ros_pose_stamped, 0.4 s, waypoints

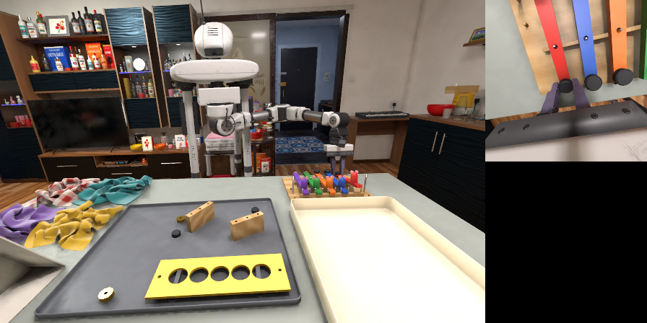R 550 451 39, 16 -4 -99, -24 -97 0, 24. Base. Camera 1324 -146 411, -92 21 -33, 23 97 -4
pose: {position: {x: 0.5502, y: 0.4508, z: 0.0387}, orientation: {x: 0.989, y: -0.119, z: 0.083, w: 0.010}}
gripper: {position: 0.0244}
base: {forward: 0.0000, left: 0.0000, turn_left: 0.000}

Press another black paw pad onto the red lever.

pose: {position: {x: 0.5522, y: 0.4505, z: 0.0376}, orientation: {x: 0.990, y: -0.119, z: 0.079, w: 0.014}}
gripper: {position: 0.0354}
